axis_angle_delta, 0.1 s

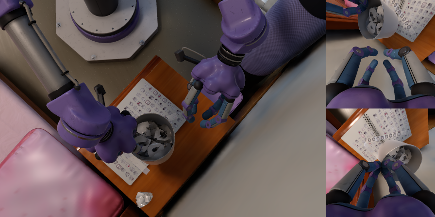R 702 -72 187, 15 14 -98, 78 60 21, 2, tips 0 -10 179, 11 2 179, 1 12 179, -11 0 178. L 711 138 220, 48 -52 -71, -87 -20 -44, 31, tips 0 25 179, 26 0 179, 1 -25 179, -25 0 179. Camera 786 11 1050, -15 5 -99, 36 93 -1

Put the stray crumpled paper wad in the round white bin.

right position: 0.5 -0.3 0.1; rotation: -0.05 -1.00 0.00 1.6; gripper: 0.0; thumb: 0.0 2.2 -1.4; index: -3.4 -0.5 -2.6; middle: -0.1 -3.4 -2.5; ring: 3.0 0.0 -2.2
left position: 0.0 0.0 0.0; gripper: 3.1; thumb: 0.0 0.0 0.0; index: 0.0 0.0 0.0; middle: 0.0 0.0 0.0; ring: 0.1 0.0 0.0
